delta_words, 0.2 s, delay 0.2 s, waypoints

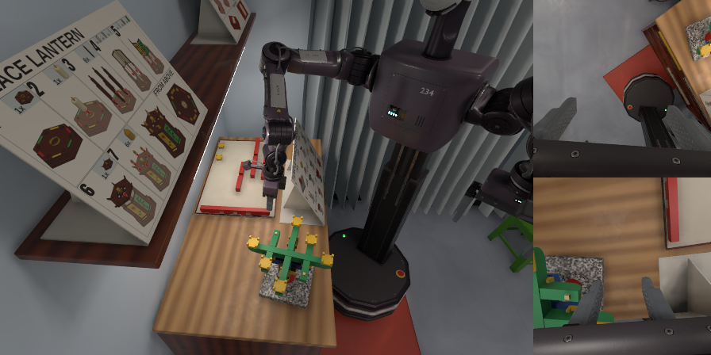R -8 762 670, -7 100 -3, 15 5 99, 47. L 416 469 323, 0 100 -1, -71 1 70, 110. Base. Camera 1806, -2 69 72, 100 3 0

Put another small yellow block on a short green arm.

R left 15 down 8 away 26 ccw 2 tipleft 2 close 3 L right 2 near 1 tipaway 0 B500500500
